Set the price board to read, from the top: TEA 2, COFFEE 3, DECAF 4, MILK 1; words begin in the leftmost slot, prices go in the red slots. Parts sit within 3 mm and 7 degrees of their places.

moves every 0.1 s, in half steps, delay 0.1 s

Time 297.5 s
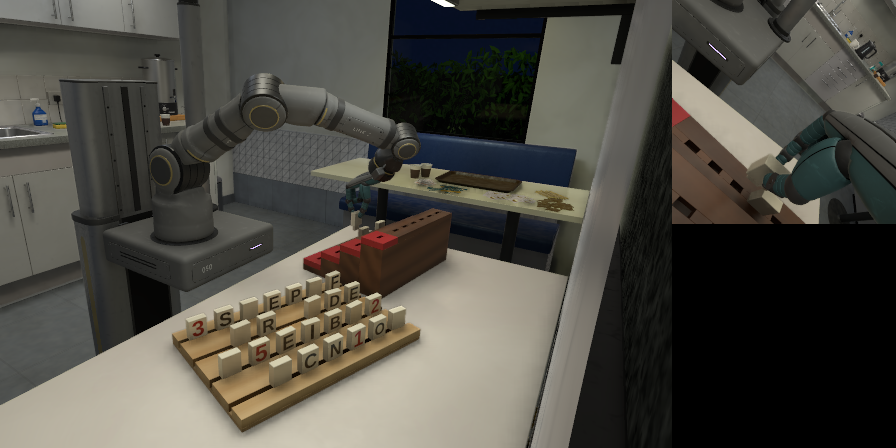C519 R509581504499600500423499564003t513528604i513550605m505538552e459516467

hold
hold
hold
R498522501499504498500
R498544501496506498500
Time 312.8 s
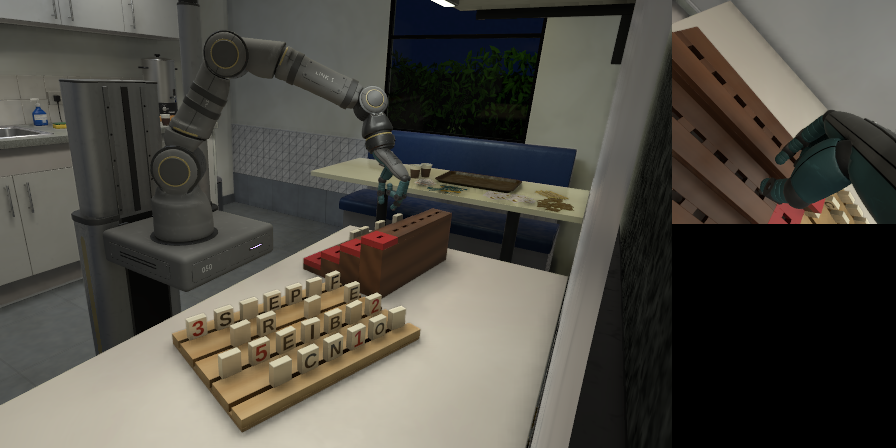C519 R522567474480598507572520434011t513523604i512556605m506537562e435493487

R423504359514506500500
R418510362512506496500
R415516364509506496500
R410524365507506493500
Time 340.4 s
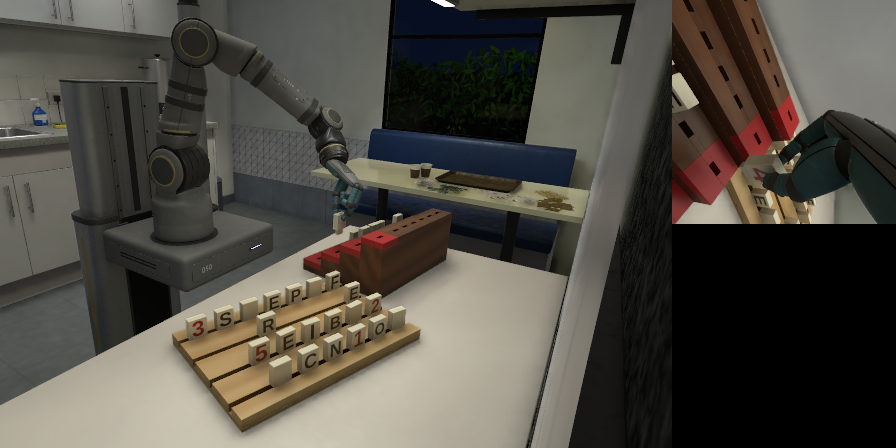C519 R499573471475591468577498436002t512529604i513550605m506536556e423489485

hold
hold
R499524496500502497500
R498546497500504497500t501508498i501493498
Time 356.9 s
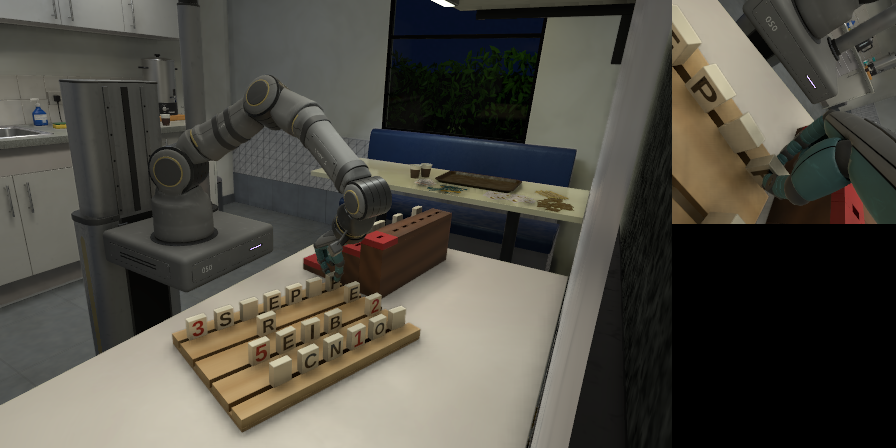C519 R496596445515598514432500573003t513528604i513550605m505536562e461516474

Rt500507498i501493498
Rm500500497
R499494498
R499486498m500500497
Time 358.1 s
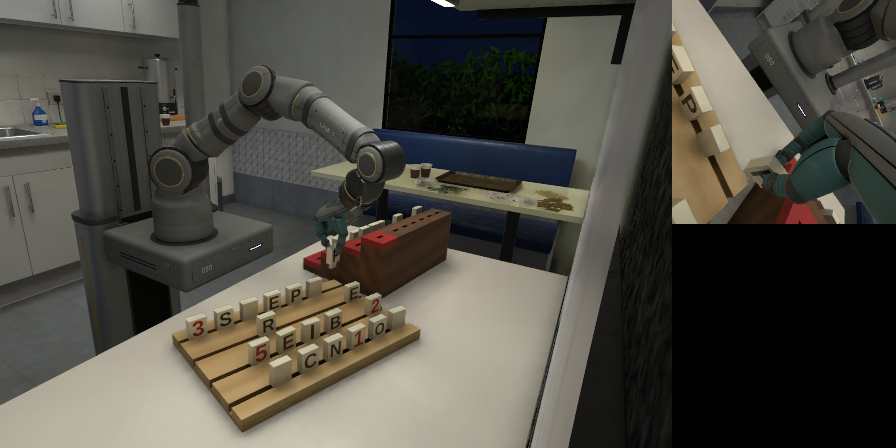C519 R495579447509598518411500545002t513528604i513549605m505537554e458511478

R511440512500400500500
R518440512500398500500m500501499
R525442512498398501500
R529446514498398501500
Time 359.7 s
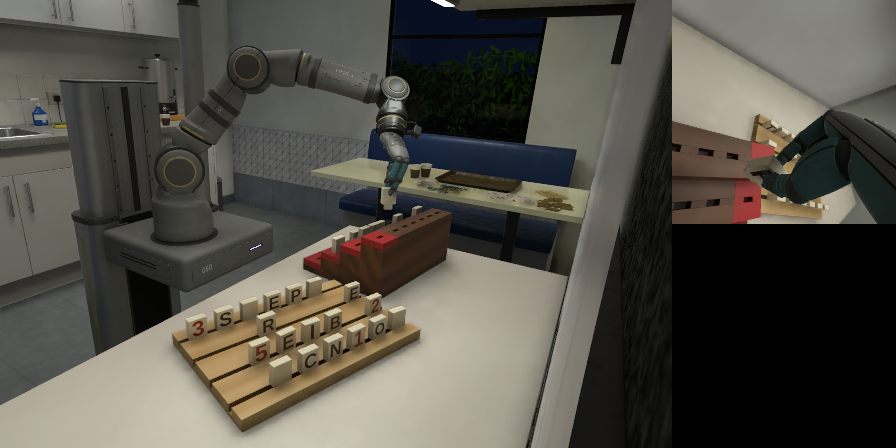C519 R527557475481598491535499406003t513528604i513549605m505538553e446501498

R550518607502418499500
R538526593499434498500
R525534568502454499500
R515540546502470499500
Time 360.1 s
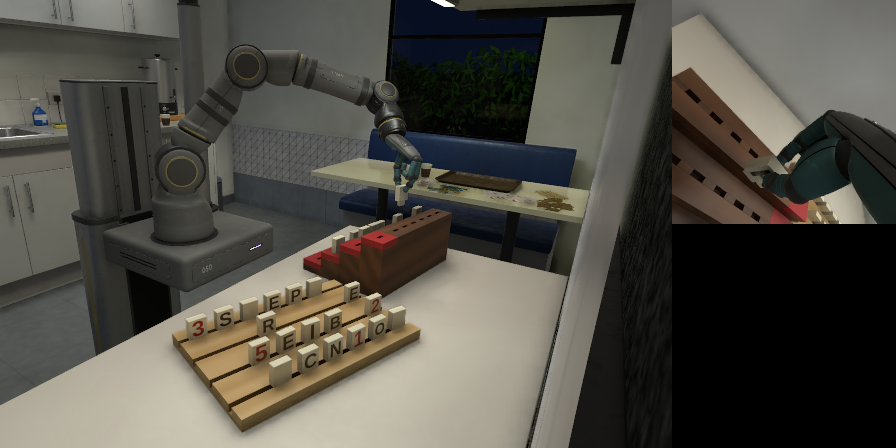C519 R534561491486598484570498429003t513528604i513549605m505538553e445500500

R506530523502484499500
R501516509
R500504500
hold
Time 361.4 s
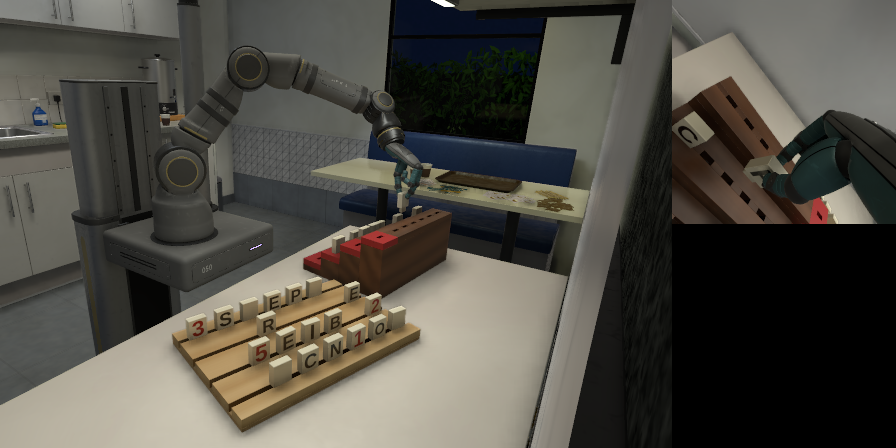C519 R535567494487598485576499435003t513528604i513549605m505538553e445501500

R499542496
R499526498
R499516498
R500514497
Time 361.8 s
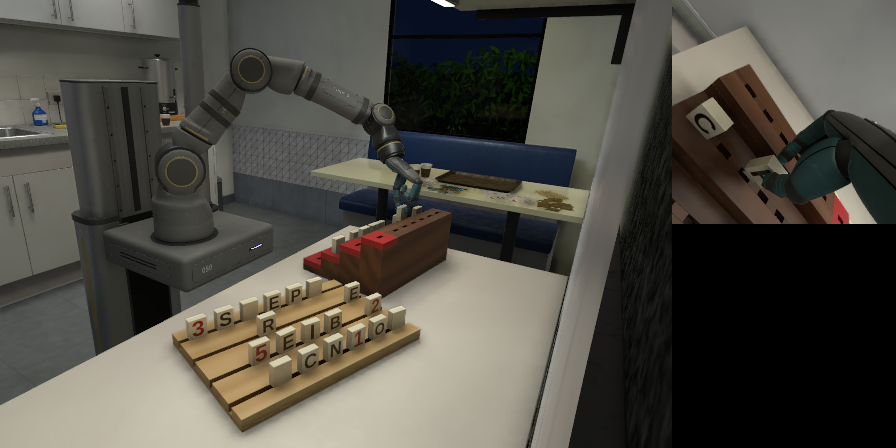C519 R535574494486598487577502436003t513528604i513549605m505538553e447502501

R500512497
hold
R499504498
hold
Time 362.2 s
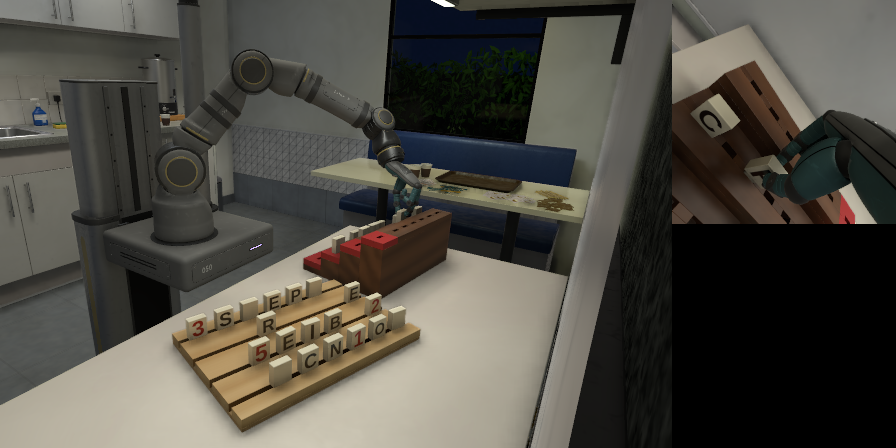C519 R536576494486598487577502436003t513528604i513549605m505538553e447502501

hold
hold
R498504497
R498508497
R499510498
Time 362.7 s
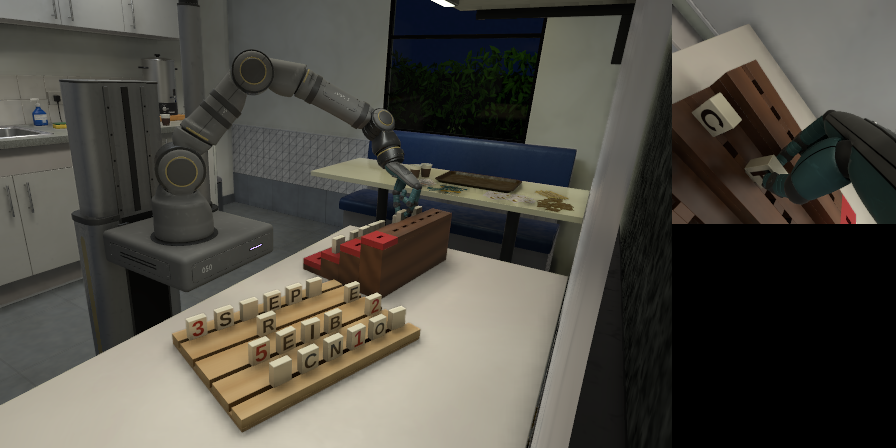C519 R535577494486598487577502436003t513528604i513549605m505538553e447502501

Rt501505498i501495498
R499502498t500502500i500498500
R499500498t500499500i500501500
Rt500499500i500501500
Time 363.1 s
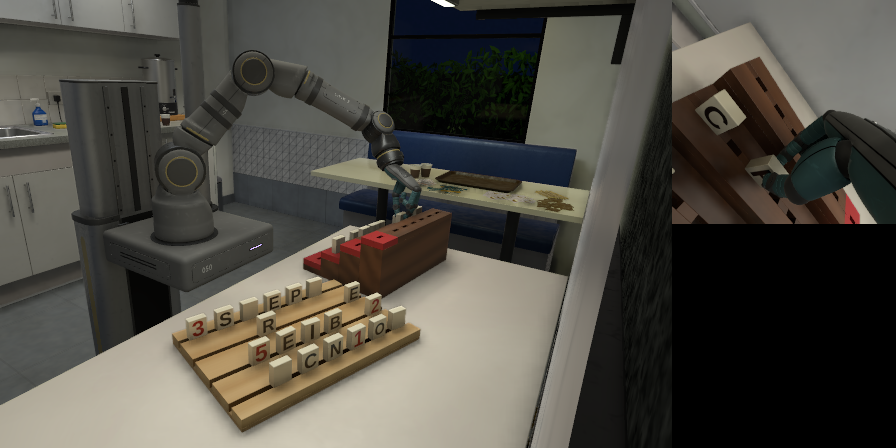C519 R535578494486598487577502436004t513527604i513551605m505538553e447503501

Rt500498500i500502500
Rt500497500i500502500
Rt500497500i500503500
Ri500503500m500500502
Rm500497504
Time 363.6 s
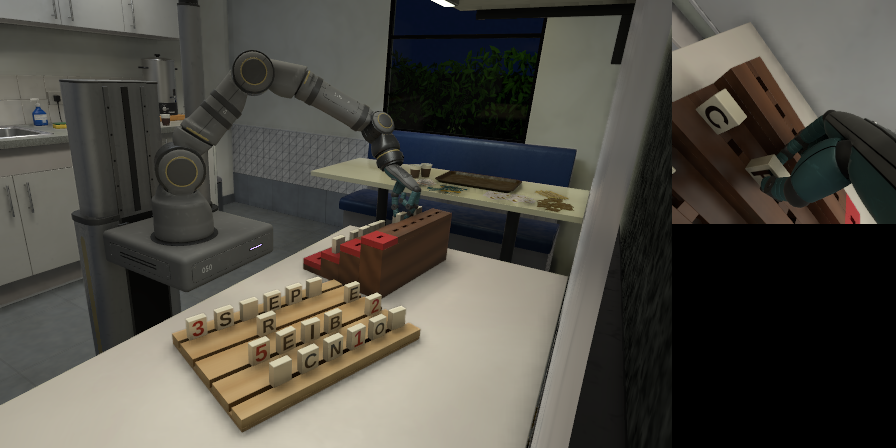C519 R535578494486598487577502436009t513524604i513554605m505538553e447503501

Rt500499500m500500505
R499494498i499501500m500500503
R499476498i499502500m500500502
R498456494m500500502
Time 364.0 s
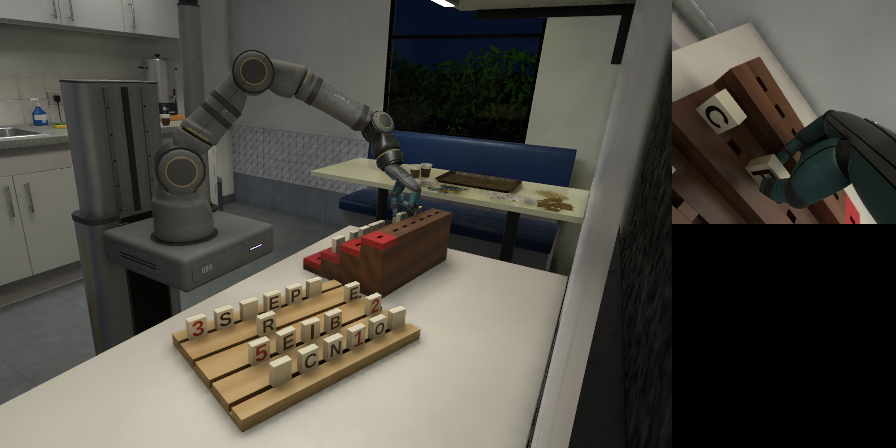C519 R535577494486598487577502436010t513523604i513555605m505537557e447502501

R491448480503500500500
R481454459507502503500m500500502
R469466431512504506500i500499500m500500502
R459476407517506507500
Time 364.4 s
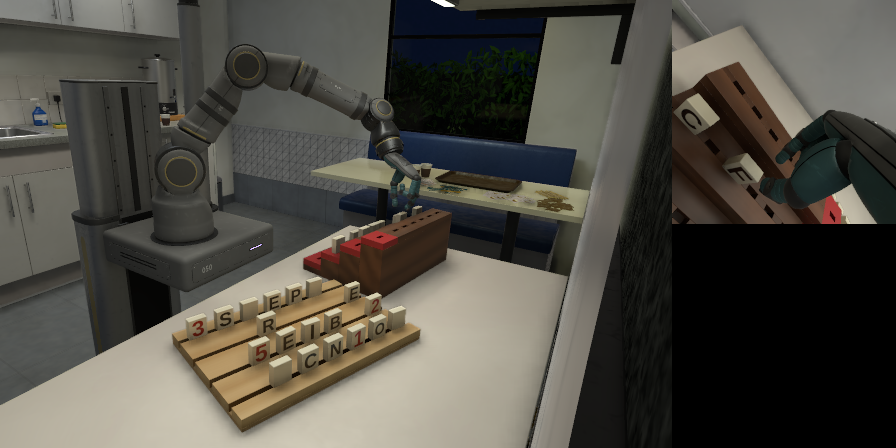C519 R533569489485598490577505436010t513523604i512556605m505536559e443499497

R448486380520508508500m500500502
R438492363523510508500m500500502
R434498353522510507500
R432504350522510507500
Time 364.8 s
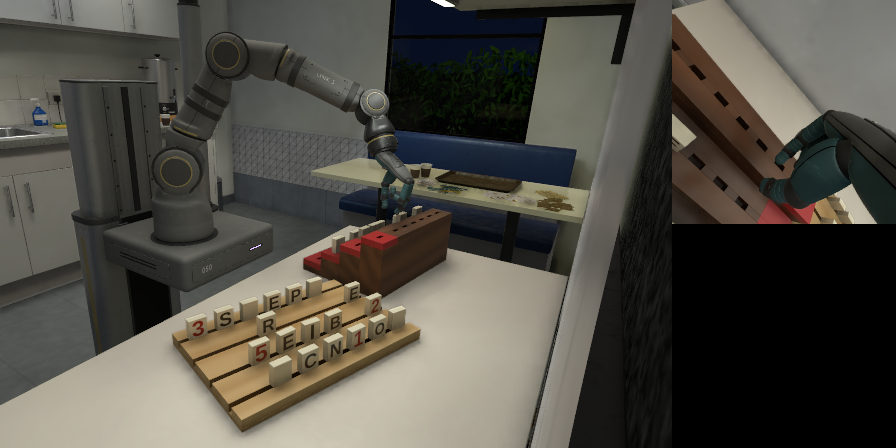C519 R523568468480598503573517434010t513523604i513556605m505536561e436494488

R431510353519508503500
R431516353517508500500
R431520353515506497500
R431526353511506495500
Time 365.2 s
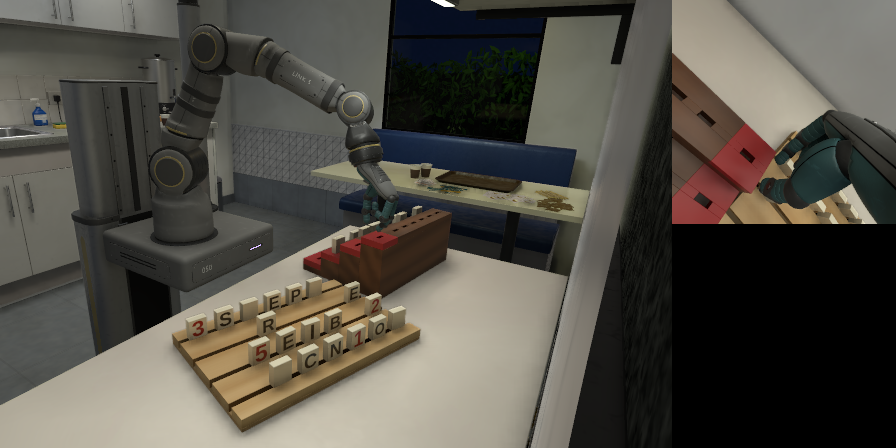C519 R512570444480597515570525433010t513523604i513556605m505536562e432492481

R430532354509506491500
R430536354505506489500
R430538354501508484500
R430540354497508482500
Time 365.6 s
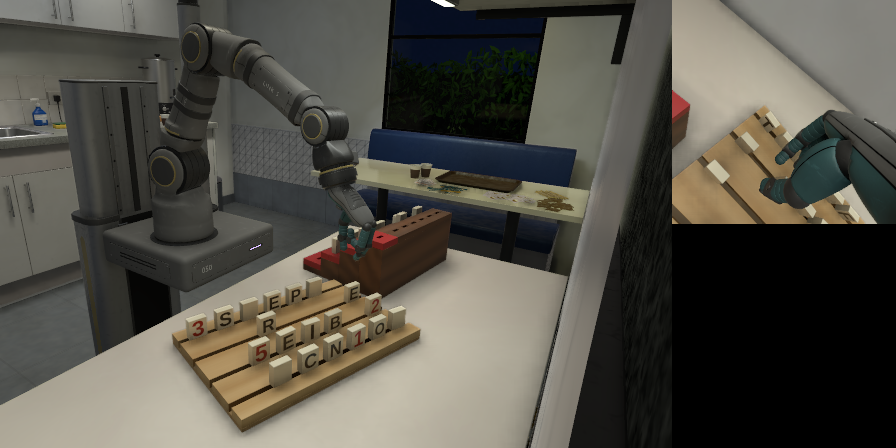C519 R500576419487597520569523431010t513523604i513556605m505536562e432493473

R428540355495508479500
R428540355494508477500
R429540360491508477500
R432538367491508477500
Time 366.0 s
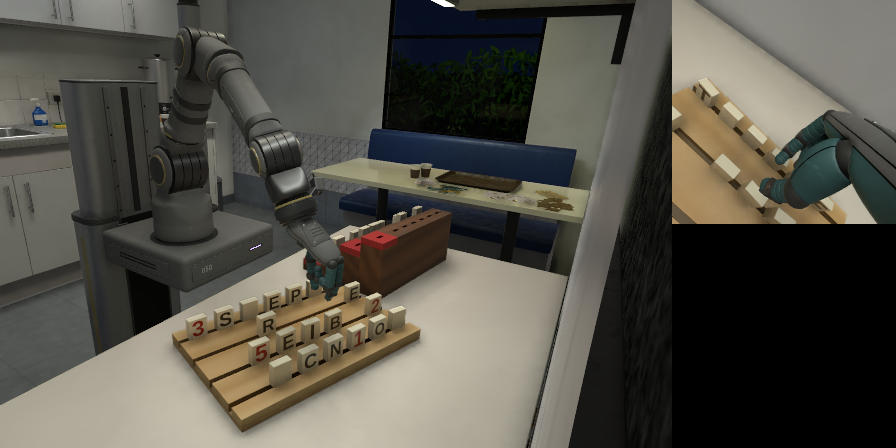C519 R489583395500598518567513427010t513523604i513556605m505536562e430497461

R440534383491508480500
R450532403490506482500
R465526432494506487500
R478520454494504492500
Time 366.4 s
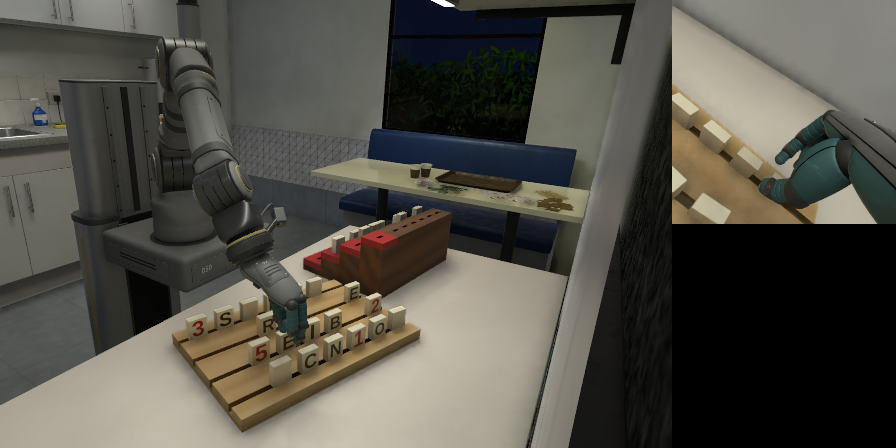C519 R480588377511599512565502424010t513523604i513556605m505536562e426501450

R488512476
hold
R499502498499500498500
hold
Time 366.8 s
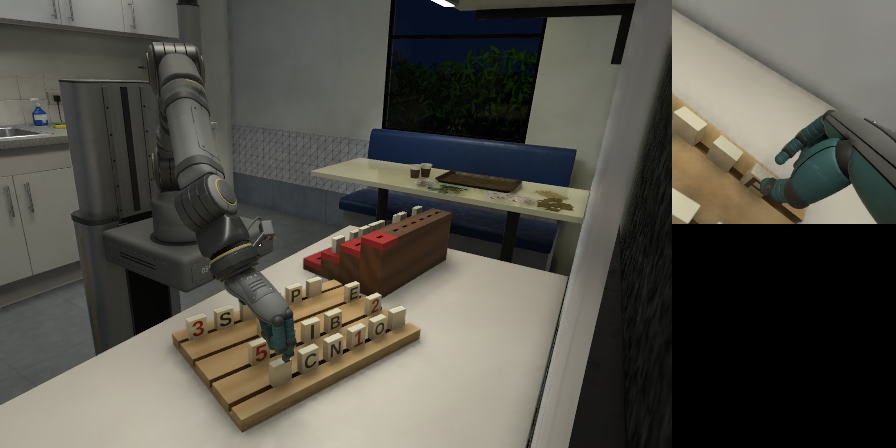C519 R479590374513599511565500424010t513523604i513556605m505536562e425503447

hold
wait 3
R501500502
R502500503
hold
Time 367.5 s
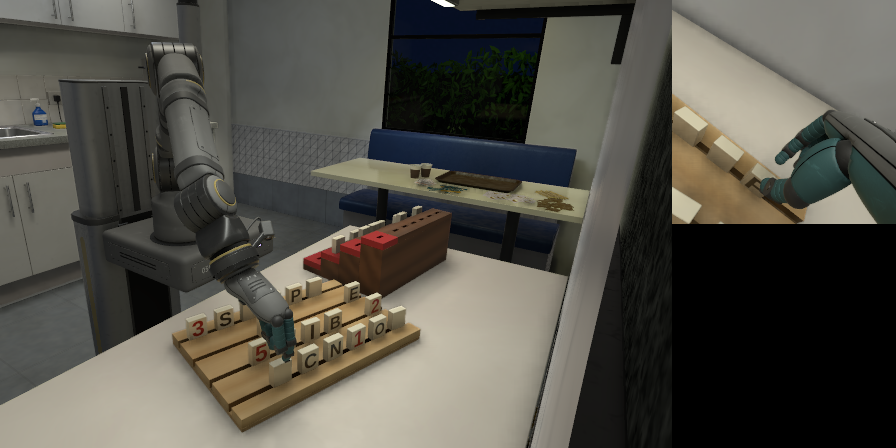C519 R479590375514598511564500424010t513523604i513556605m505536562e424503447

hold
hold
hold
R502514499
R502528499
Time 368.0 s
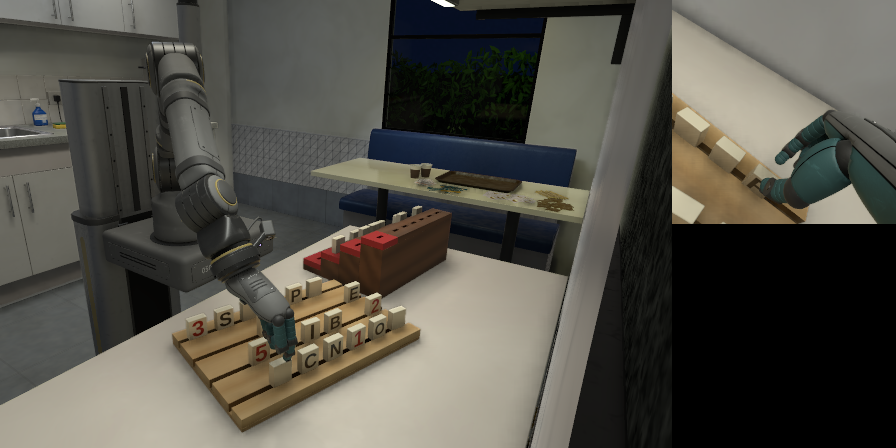C519 R479590375514598511564500424010t513523604i513556605m505536562e424503447

R502534499
R500530500t500502500i500497500
Rt500504500i501495500
R500508500
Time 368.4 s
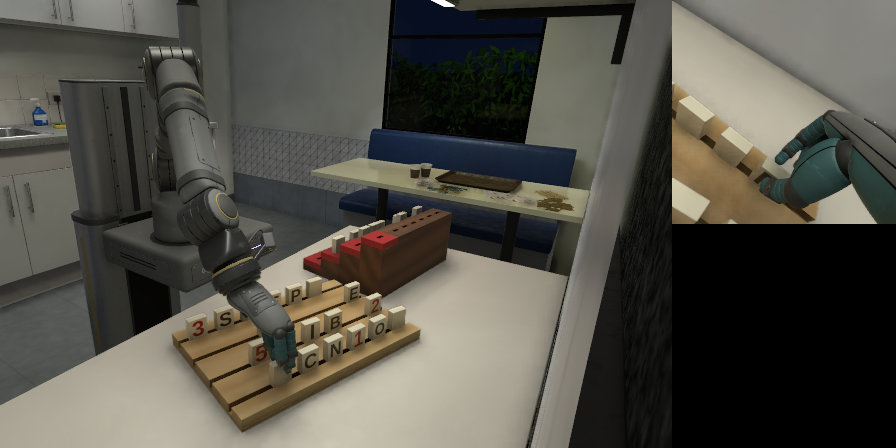C519 R479596375513598511564500424008t513525604i513553605m505536562e424505445

Rt500504500
Rt500503499i500496499
R500500500t501507498i501492498m500500498
Ri501492497m500500497
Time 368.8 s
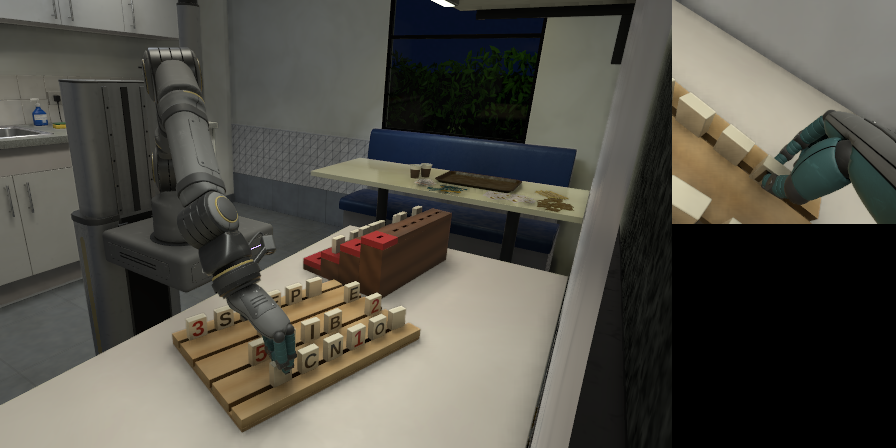C519 R479596375514598511564500424003t513528604i513550605m505536562e424505444

Rt500507498
Ri501493498m500500497
R500494500
R500488500m500500497
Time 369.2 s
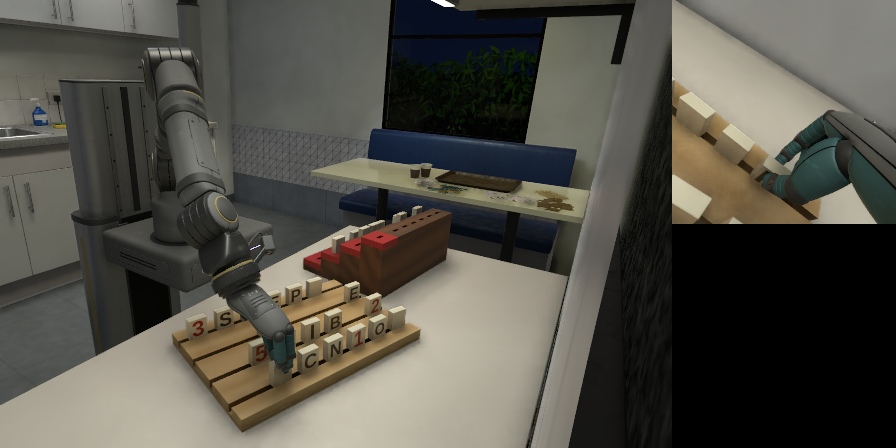C519 R479596375514598511564500424002t513528604i513549605m506536558e424505444

R500474500
R500462500
R502444499t501507498m500500497
R501432502
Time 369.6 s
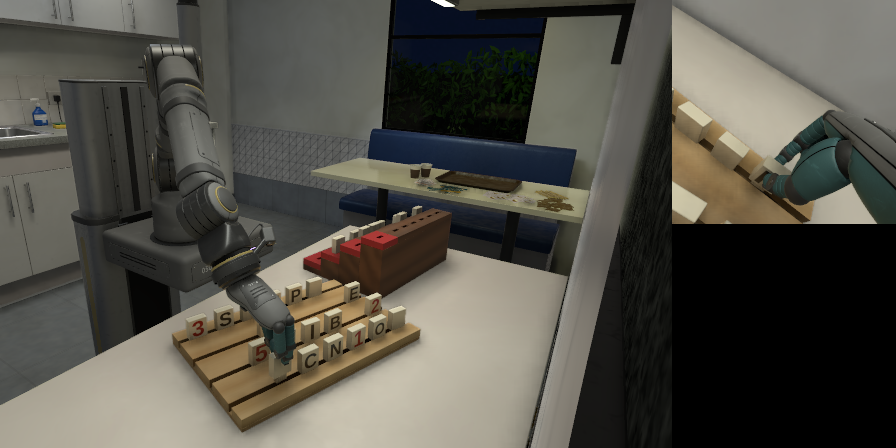C519 R479590375514598511564500423002t513528604i513549605m506536556e424503447

R509426516
R516428537500498500500
R531436569m500501499
R543440597500496500500
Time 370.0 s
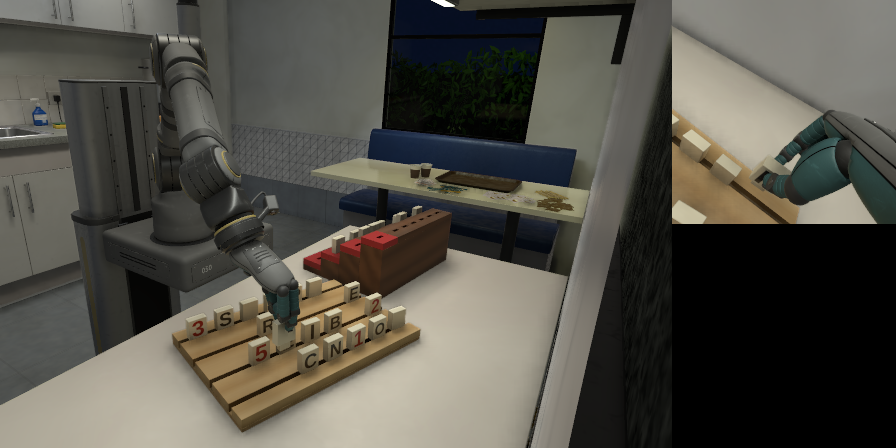C519 R481578380514598511565499424002t513528604i513549605m506537553e424497455

R555446620500494500500
R562450637500494500500
R568454646503492500500
R568456650503492500500
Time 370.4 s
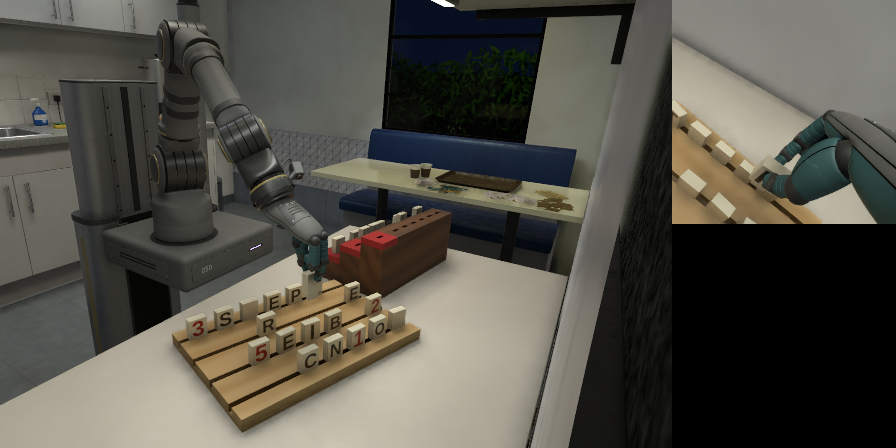C519 R491570402513599511567499426003t513528604i513549605m506538553e422491470

R567460648
R568464650500494500500
R568468650500494500500
R568470650500492500500
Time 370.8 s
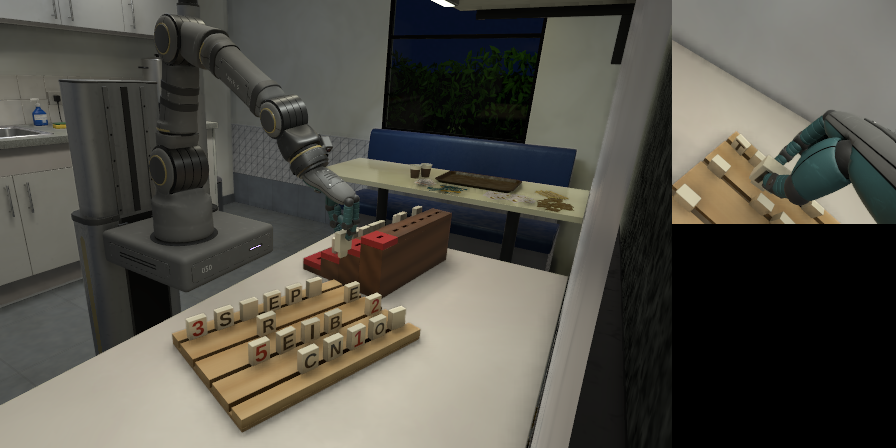C519 R503563427513599511570499429003t513528604i513549605m506538553e417488480

R567474648502494499500
R567480648502494499500
R567486648502494499500
R569492647502494499500
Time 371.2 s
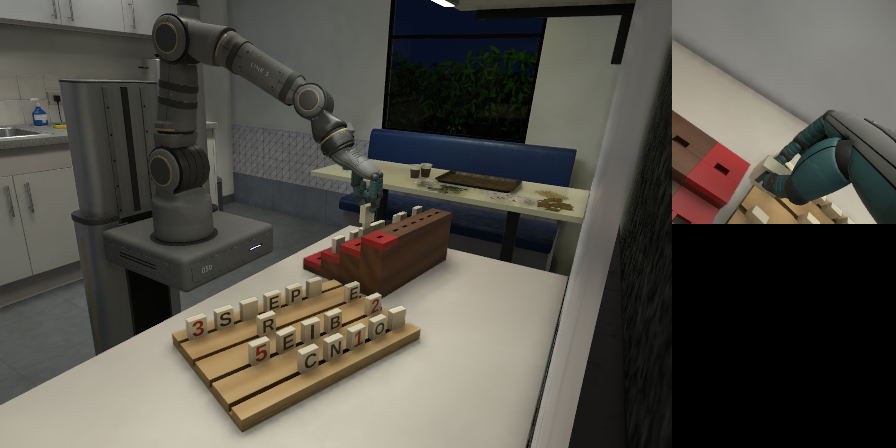C519 R514560453512599512573499432003t513528604i513549605m506538553e416488484

R568498646502494499500
R563502639502494499500
R555510620
R544518598500496500500
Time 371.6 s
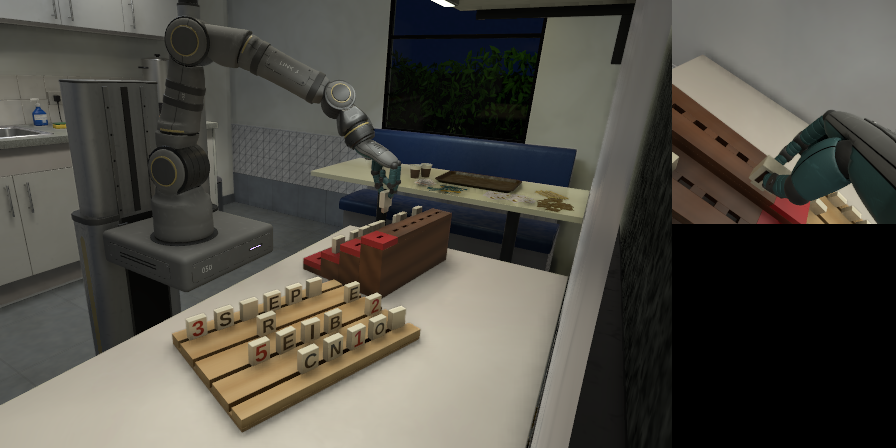C519 R525560477512598512575499434003t513528604i513549605m506538553e423489484

R532528570
R520534547500496500500
R512528524
hold
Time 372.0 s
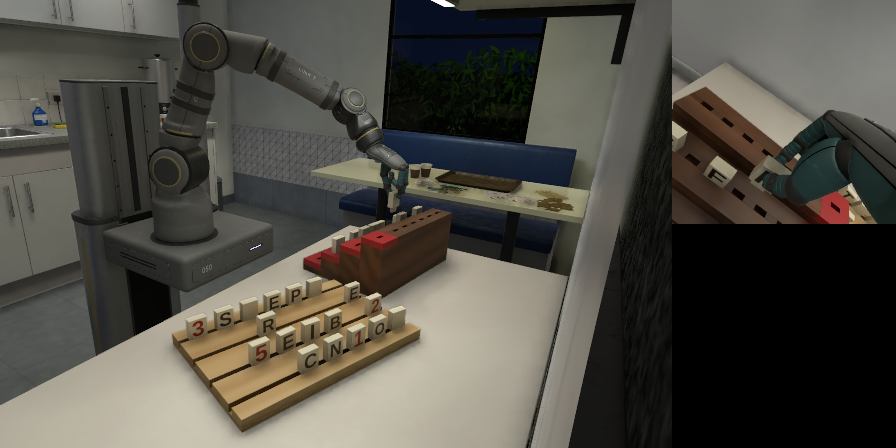C519 R529565487511599512577499436003t513528604i513549605m506538553e429491485

R502504499502500499500
hold
hold
hold
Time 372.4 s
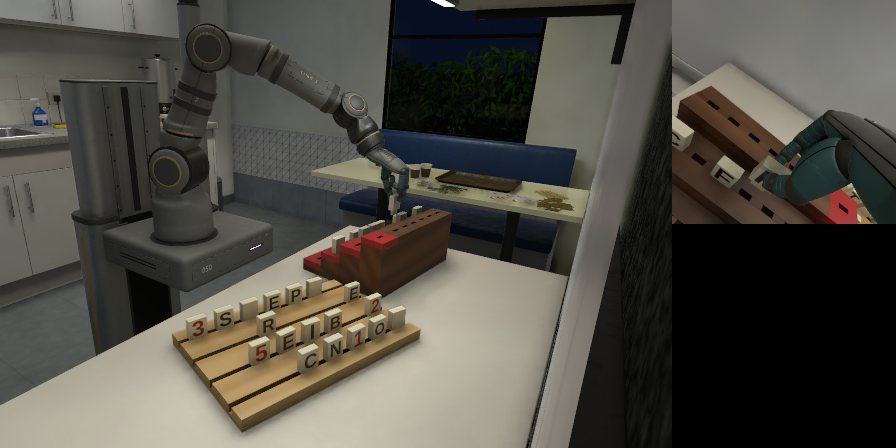C519 R530565487512598513577499436003t513528604i513549605m506538553e430491485

R499500498
R499514498500502500500
R500538497500504500500
R502552499
R502548499
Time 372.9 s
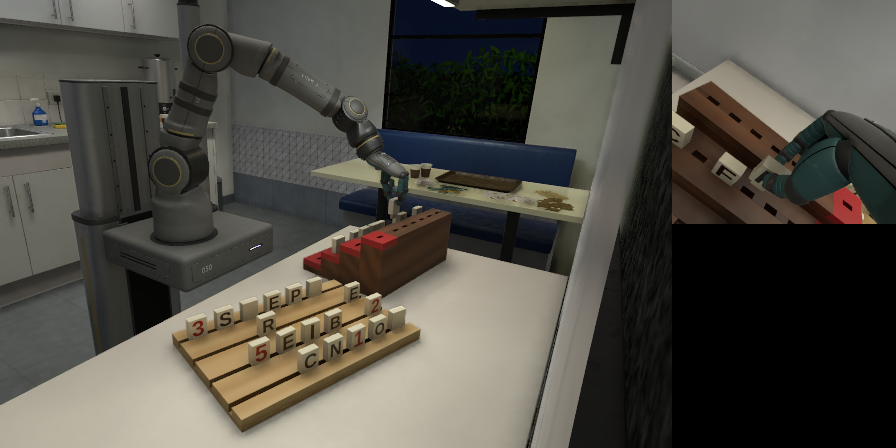C519 R530570487512598513576499434003t513528604i513549605m506538553e432492485

R499534498500502500500
R499522498
R499514498
R500514497
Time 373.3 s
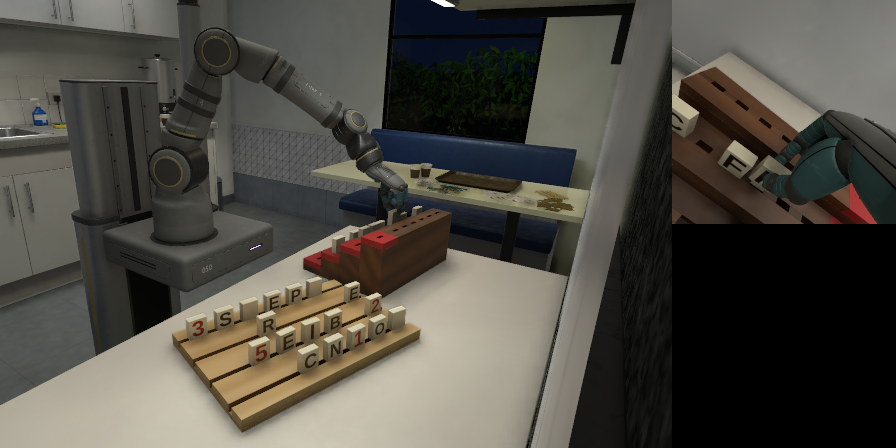C519 R530575487512598512575499434003t513528604i513549605m506538553e434493485

R500510497
hold
hold
hold
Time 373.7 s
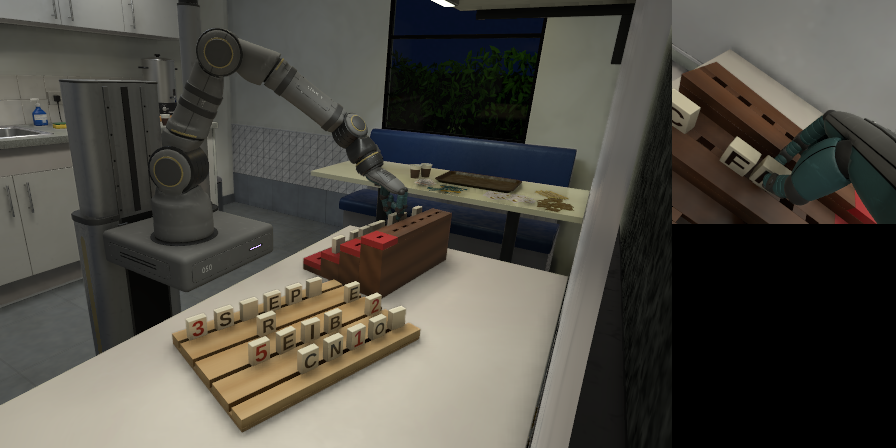C519 R530577487512598512575499434003t513528604i513549605m506538553e435493485

hold
hold
R498498497
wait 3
R500500497
hold
hold
R499504498
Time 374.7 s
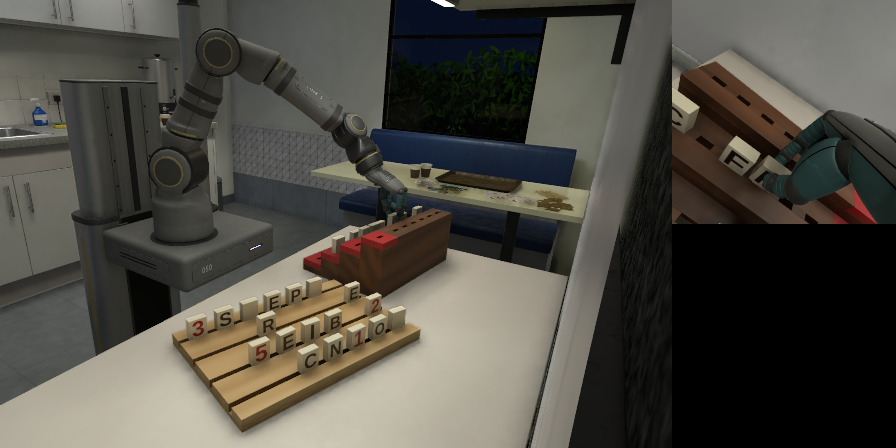C519 R530577487512598512575499434003t513528604i513549605m506538553e434493485

R499510498
R499510498
R499508498t501505499i501495499
R497502500t500502500i500498500
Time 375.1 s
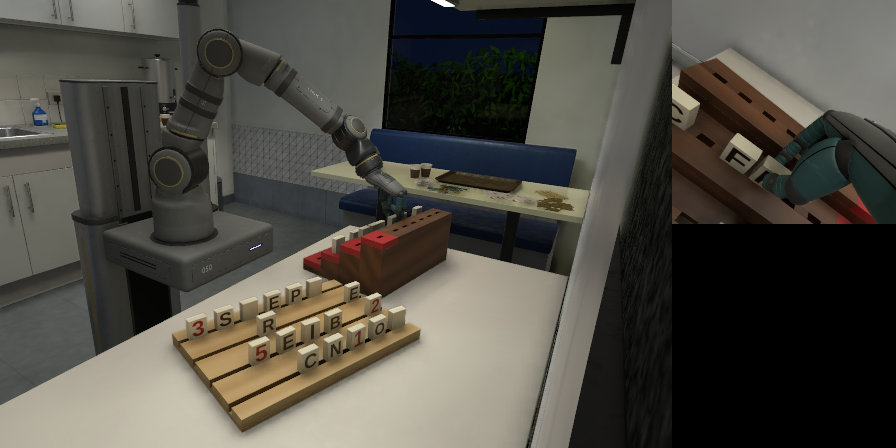C519 R530578487512598512575499434003t513528604i513549605m506538553e435493485

Rt500499500i500501500
hold
Rt500498500i500502500
Rt500497500i500502500
Rt500497500i500503500
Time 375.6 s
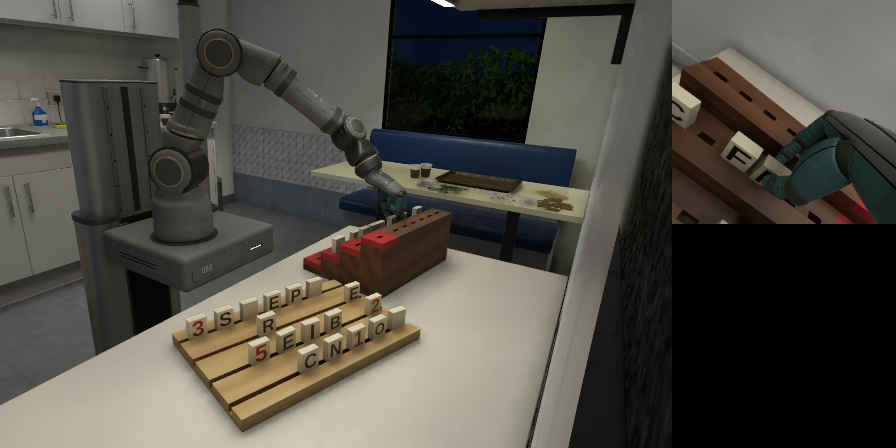C519 R529578487512598512575499434006t513526604i513551606m506538553e435493485

Rt500499500
Rt500499500i499503500m500501503
Rt500499500m500500505
R500496497m500499504
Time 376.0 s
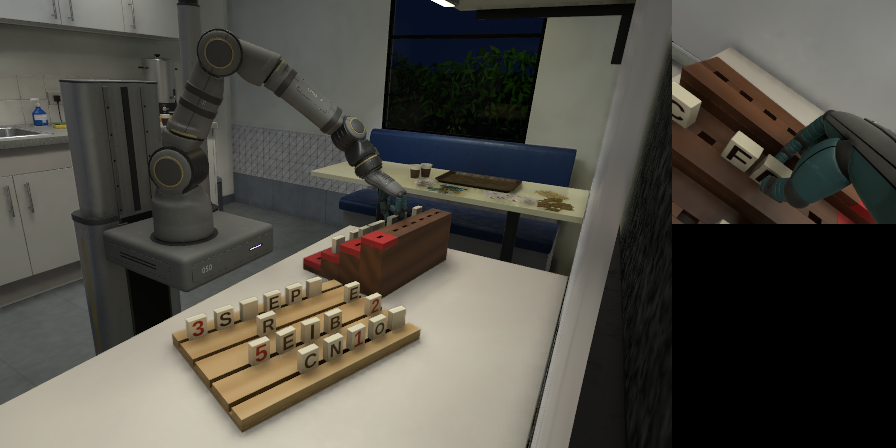C519 R529578487512598512575499434009t513524604i513554606m506538554e435493485

R500478497m500499506
R499458496500502500500
R495448486500512500500m499500504
R491452472498526501500
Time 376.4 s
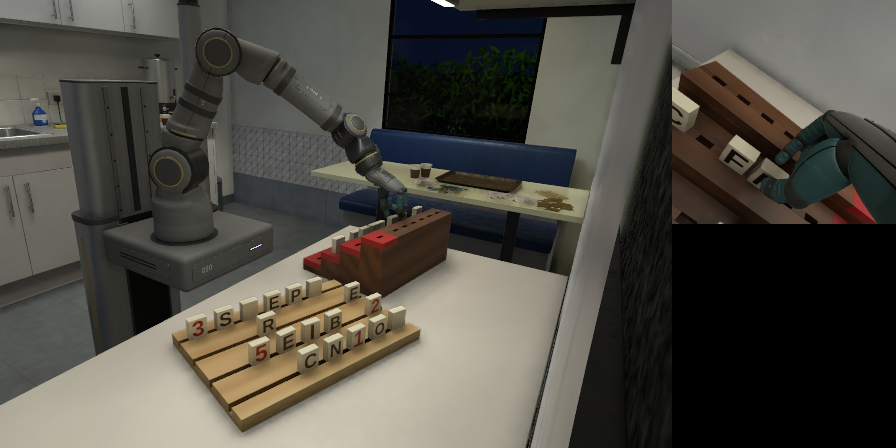C519 R529574487512598512575499433010t513524604i512555606m506537560e433492485

R482462454498546501500
R472472436498564504500m500500501
R459480421498582504500
R451486412499594506500
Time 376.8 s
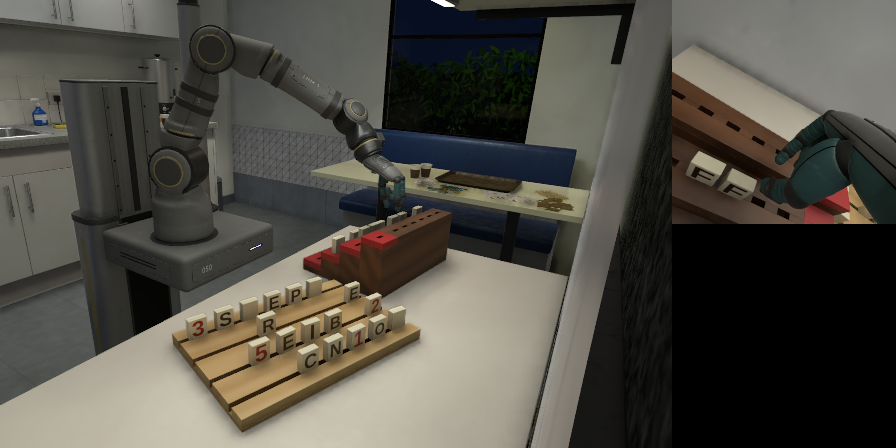C519 R526568479514599508554499416010t513524604i512556606m505537562e431492486

R441492412499602506500
R435496414499604506500
R429500420499604506500
R426506425500604507500
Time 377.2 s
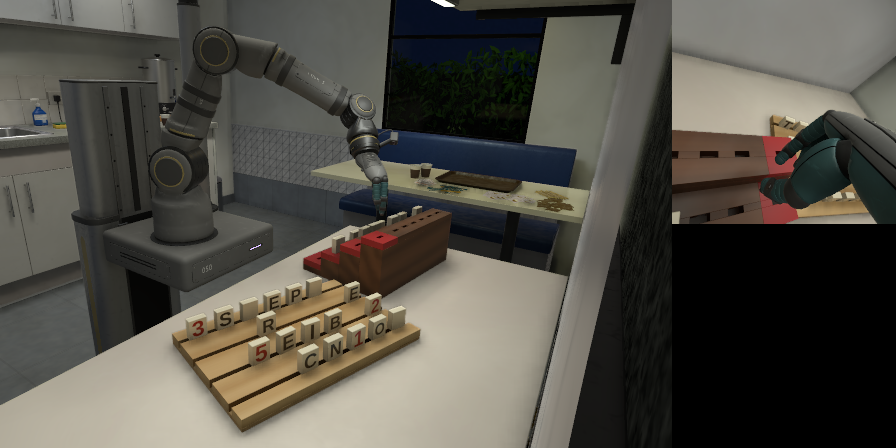C519 R516566464514599500498500400010t513524604i512556606m505536562e435493485

R424510433502604506500
R424514436503606508500
R424518443503604505500
R424524448505604507500
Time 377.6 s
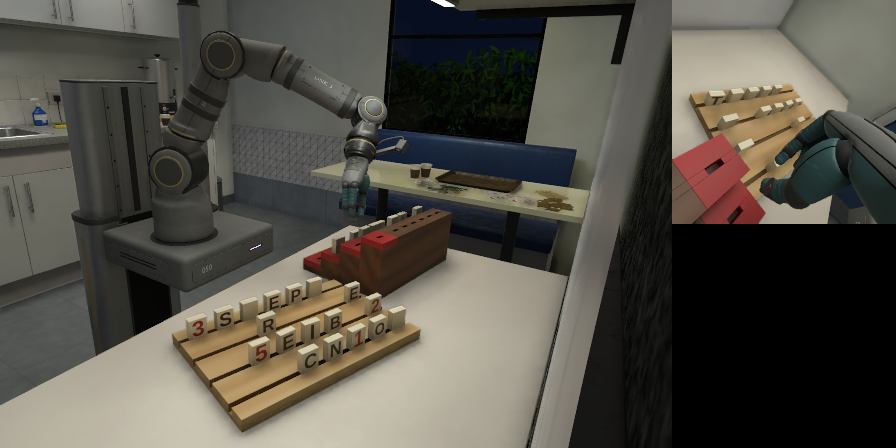C519 R503568453508599494441500419010t513524604i512556606m505536562e440496483

R427530451505604504500
R431536453505604504500
R433540454507604503500
R435544453507602503500
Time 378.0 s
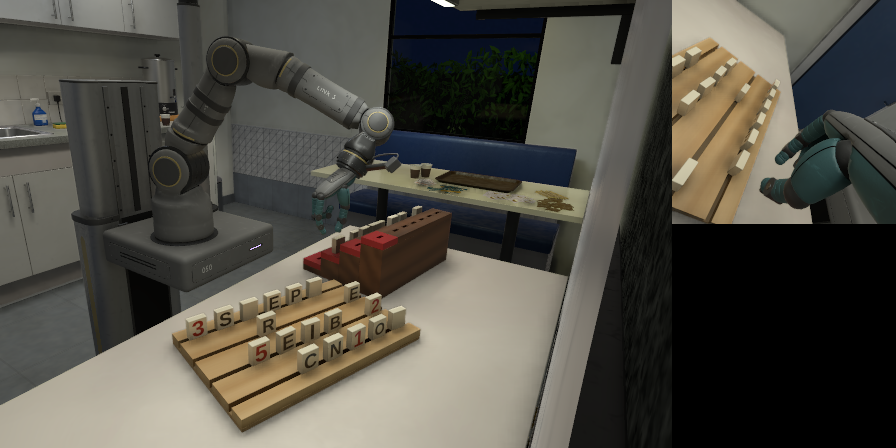C519 R491573445502600494405500468010t513524604i512556606m505536562e444499477

R437546449506602501500
R439546445504602499500
R440546439506600498500
R443544435506596498500e510522452
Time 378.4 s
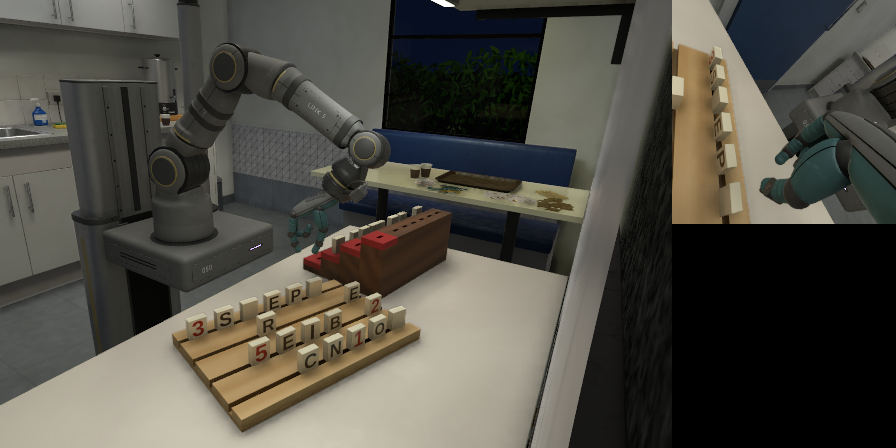C519 R480581437499600497404500527010t513524604i512556606m505536562e446502469

R447540435505584497500e515524462
R452534438503570498500e518526473
R463526450500550497500e515522480
R475518464499532498500e510518483
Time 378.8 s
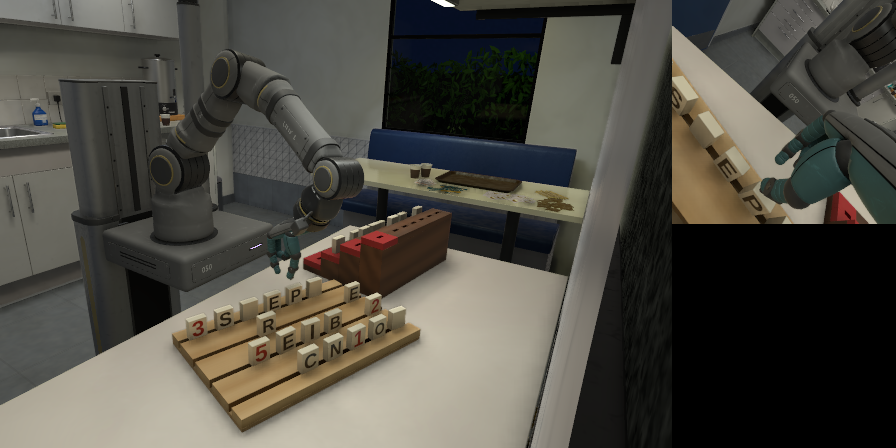C519 R471588426500600500428500569010t513524604i512556606m505536562e449507464

R485510479499516498500
R493504490500506500500
hold
hold
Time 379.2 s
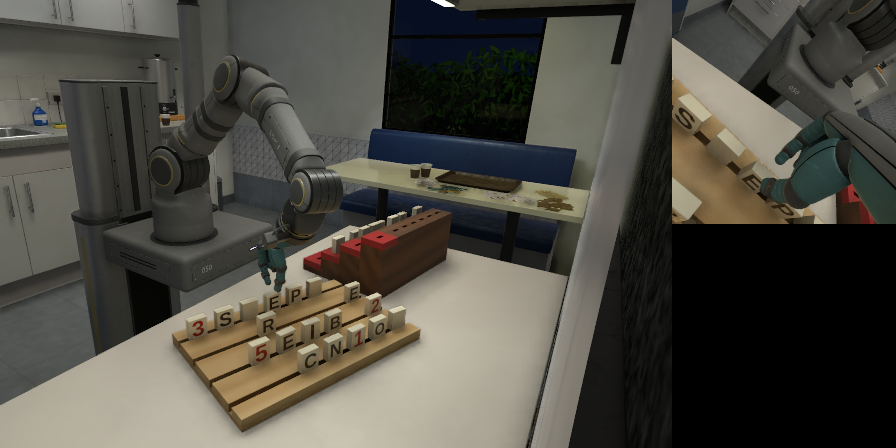C519 R469590422500600500435500576010t513524604i512556606m505536562e449508462

R500500500
hold
hold
R500500500
hold
R500500500
hold
R500500500
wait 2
R498514501
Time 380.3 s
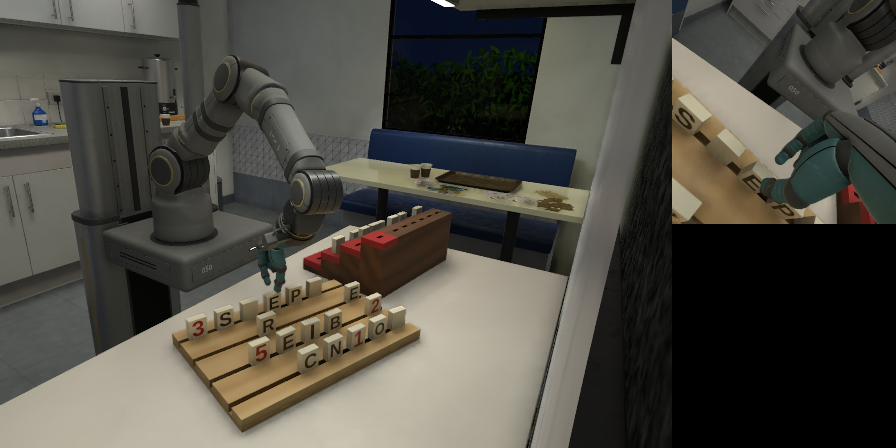C519 R469590423500600500435500576010t513524604i512556606m505536562e450508462

R498528501
R498534501
R499528498t500502501i500496500
R499516498t500504500i501495500
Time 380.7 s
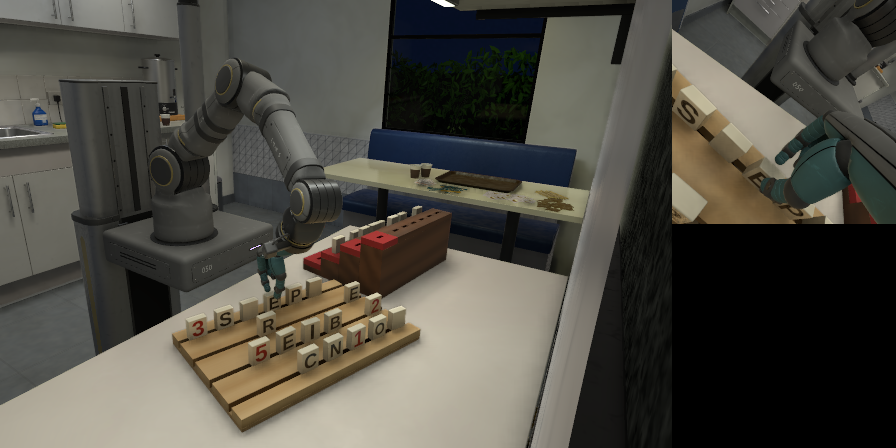C519 R469595423500600500435500576010t513524604i512555606m505536562e451509462

R500508500
Rt500504499i500496499
Rt501507498i501493498m500500498
Rt501508498i501491497m500500497
